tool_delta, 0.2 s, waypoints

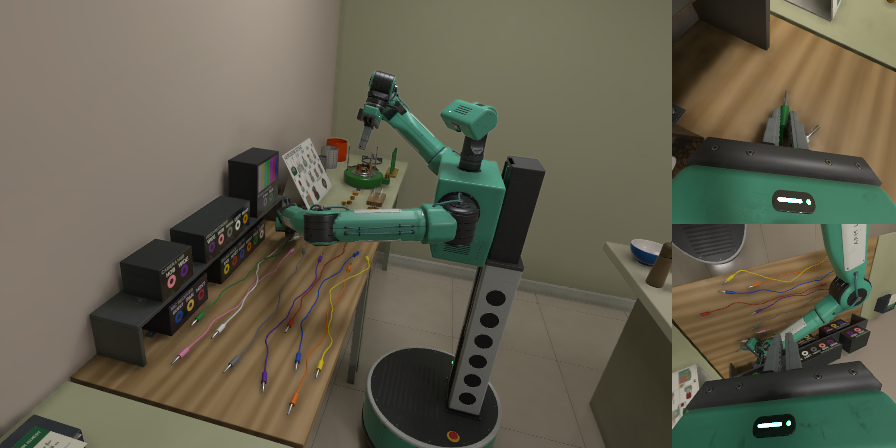R 115 332 1360, -23 93 -29, -24 -35 -91, 5. L -128 769 1561, -3 70 71, 100 0 4, 12. Base. Camera 785, 3 42 91, 100 -8 0

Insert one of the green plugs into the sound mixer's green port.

R500500500500500500502 L501500496500500500488 B500500500
